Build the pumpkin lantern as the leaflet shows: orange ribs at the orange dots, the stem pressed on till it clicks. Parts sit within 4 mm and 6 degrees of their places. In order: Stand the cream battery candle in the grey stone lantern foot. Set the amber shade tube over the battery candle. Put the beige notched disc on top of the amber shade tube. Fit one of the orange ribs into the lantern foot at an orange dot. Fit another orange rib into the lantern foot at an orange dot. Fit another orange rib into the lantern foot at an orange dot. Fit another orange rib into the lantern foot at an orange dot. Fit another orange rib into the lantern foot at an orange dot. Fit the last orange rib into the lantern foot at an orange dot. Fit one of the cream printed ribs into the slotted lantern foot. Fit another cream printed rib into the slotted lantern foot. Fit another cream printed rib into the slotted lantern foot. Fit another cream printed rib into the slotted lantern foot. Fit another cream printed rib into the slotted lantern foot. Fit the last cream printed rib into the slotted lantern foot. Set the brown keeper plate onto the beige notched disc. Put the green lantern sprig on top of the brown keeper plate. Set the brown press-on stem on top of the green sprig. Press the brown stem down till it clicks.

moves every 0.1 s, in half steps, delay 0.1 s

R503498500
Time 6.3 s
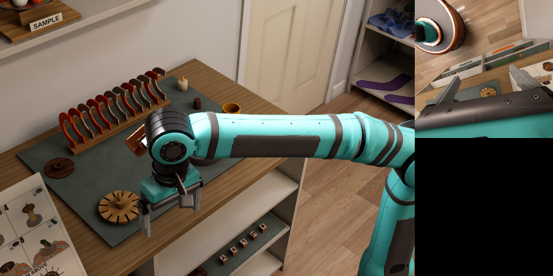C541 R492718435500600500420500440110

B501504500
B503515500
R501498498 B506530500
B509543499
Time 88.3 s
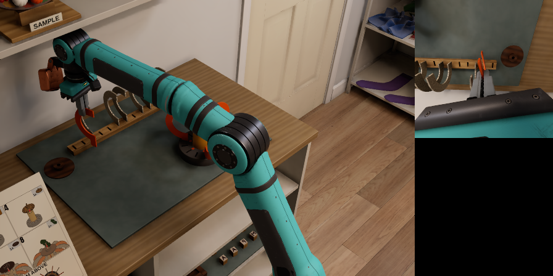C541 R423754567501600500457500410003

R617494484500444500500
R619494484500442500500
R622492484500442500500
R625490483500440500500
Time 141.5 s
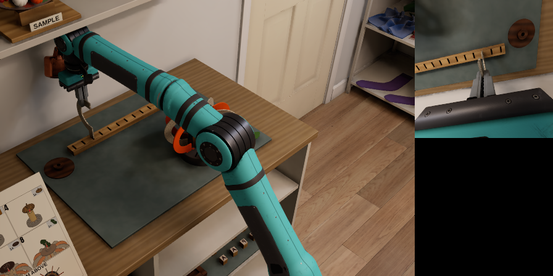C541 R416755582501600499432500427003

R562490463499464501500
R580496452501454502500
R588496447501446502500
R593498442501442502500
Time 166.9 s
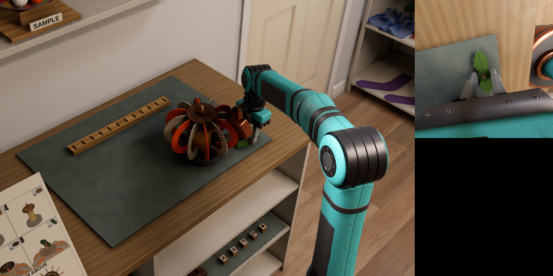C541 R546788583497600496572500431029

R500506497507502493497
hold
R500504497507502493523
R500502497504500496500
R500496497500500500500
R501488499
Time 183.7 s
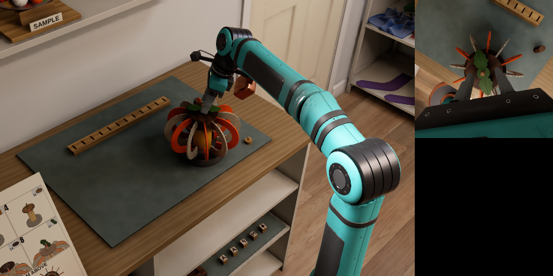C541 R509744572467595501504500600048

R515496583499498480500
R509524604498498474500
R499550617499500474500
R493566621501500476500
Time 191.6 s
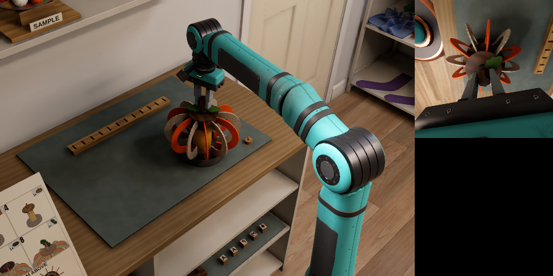C541 R507744571500600500415500553025

R502498499500500500515
hold
hold
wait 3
R501482497
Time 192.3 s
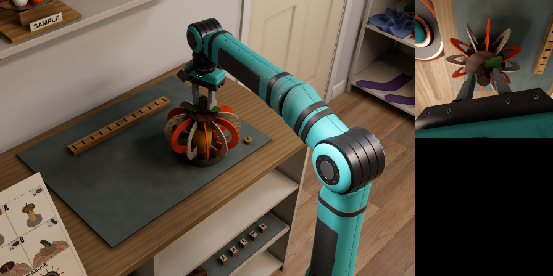C541 R507744571500600500415500553040

R503466498
R503452498
R502454499
R499466498
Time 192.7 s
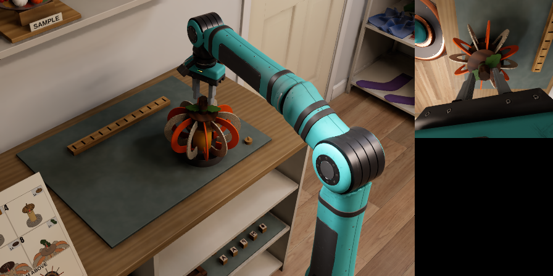C541 R508738571500600500415500553040

R501482497
hold
hold
R502498499500500500460
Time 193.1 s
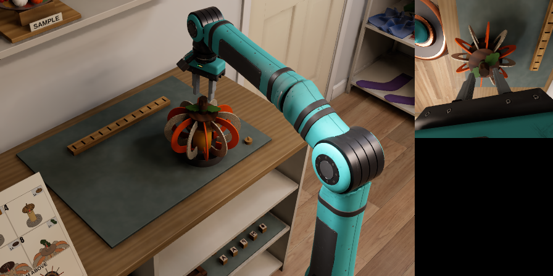C541 R508736570500600500415500553040

hold
hold
hold
hold
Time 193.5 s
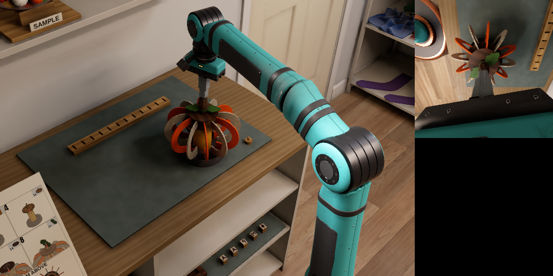C541 R508736571500600500415500553000

hold
R501500497
R501506497
R501510497
R502512499
R502512499
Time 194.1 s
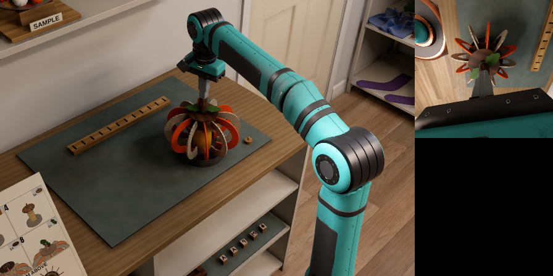C541 R508737570500600500415500553000

R502512499
R502516499
R502520499
R500524500
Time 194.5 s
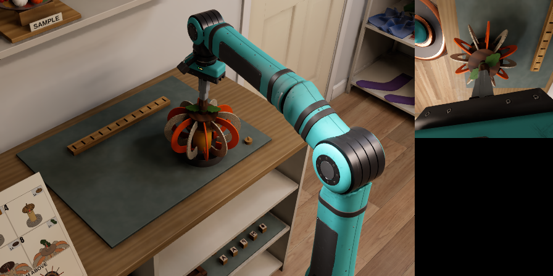C541 R508738570500600500415500553000

R500530500
R500532500
hold
R500528500
R500520500
R502510499
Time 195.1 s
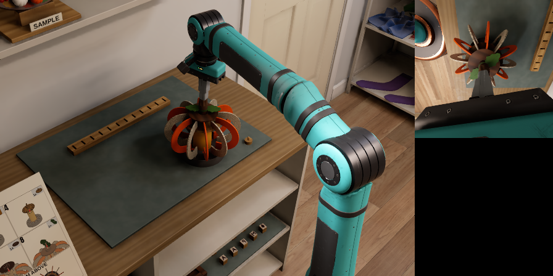C541 R508738570500600500415500553000

R502498499
R502490499
R501486497
R502486496500500500540
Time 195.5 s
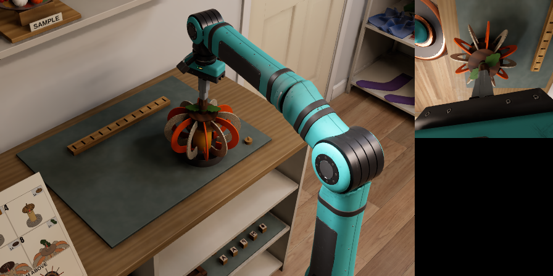C541 R508737571500600499415500553000

R502490496500500500540
R502496499500500500538
hold
hold
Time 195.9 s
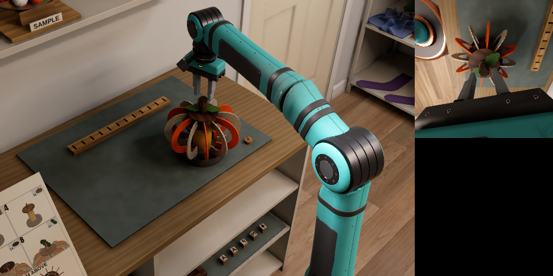C541 R508736571500600500415500553041

hold
R501504497
R501518497
R501530497
R502536499
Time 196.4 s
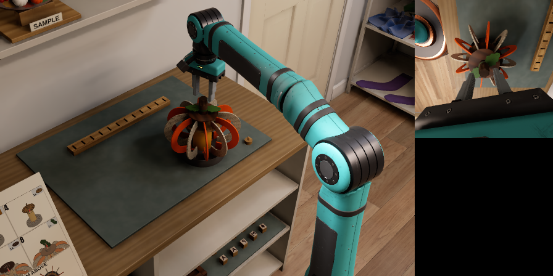C541 R508738571500600499415500553041

R502532499
R502522499
R501512497
hold
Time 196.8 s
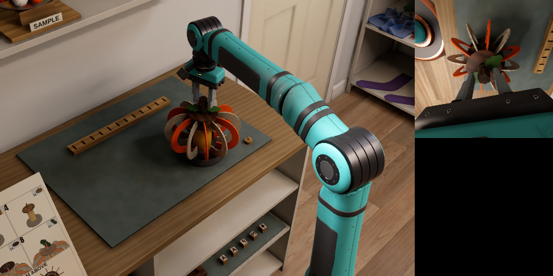C541 R508744571500600499415500553041

hold
hold
R502498499500500500460
R502498499500500500460
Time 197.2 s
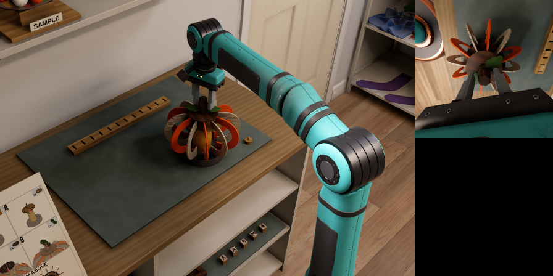C541 R508744570500600499415500553038

R502498499501500502462
hold
hold
hold
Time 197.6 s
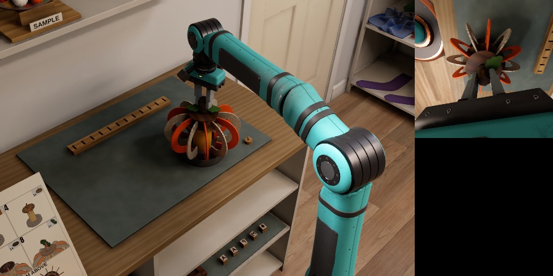C541 R508744571500600500415500553025

R501494497
R501492497
hold
R502494499
hold
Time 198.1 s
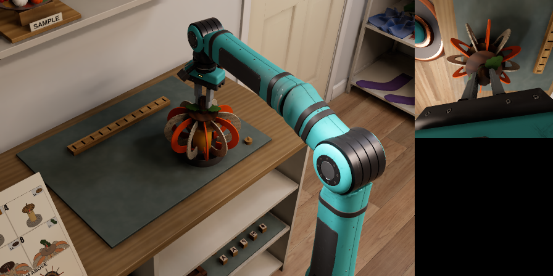C541 R508744570500600500415500553025

R502496499
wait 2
R501500497
R501504497
hold
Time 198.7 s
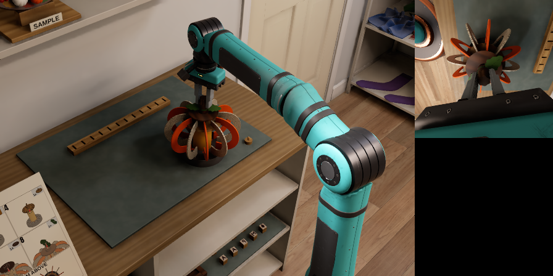C541 R508744570500600500415500553025

R502500499500500500515
hold
hold
hold
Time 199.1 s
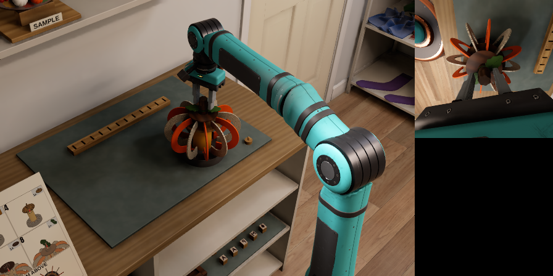C541 R508744571500600500415500553040

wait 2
R501482497500500500529
R502464496
R507446489
R516438480
R537432461
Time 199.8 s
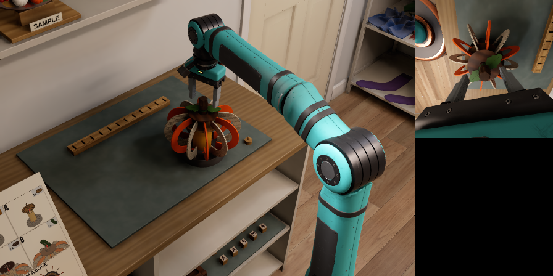C541 R508738570500600500415500553069

R557434443
R566444432
R564456436
R549472450
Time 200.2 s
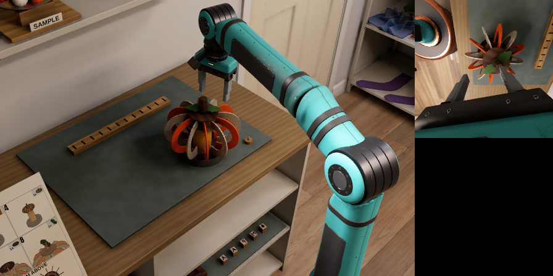C541 R518727560499600500415499553069

R534482467
R518490484
R509494492
hold
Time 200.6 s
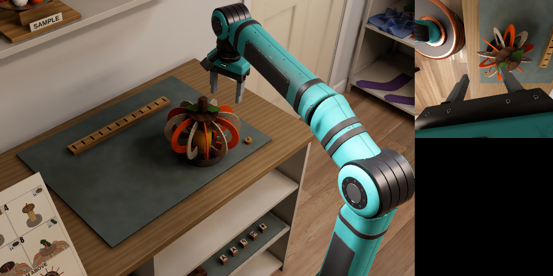C541 R524724555499600500415500553069

hold
hold
hold
hold
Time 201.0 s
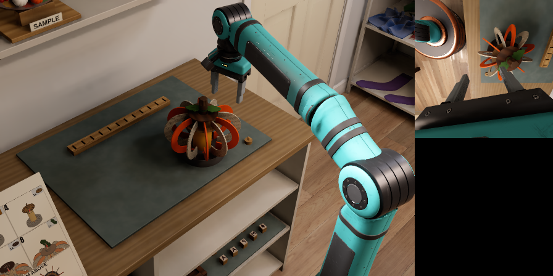C541 R524724555500600500415500553069

hold
hold
hold
hold
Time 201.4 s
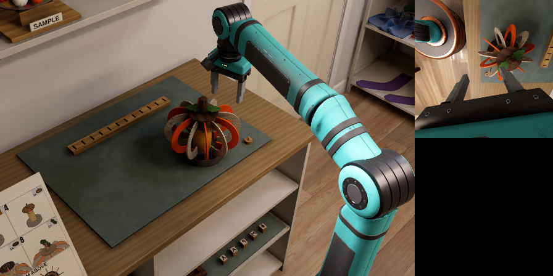C541 R524724555500600500415500553069

done
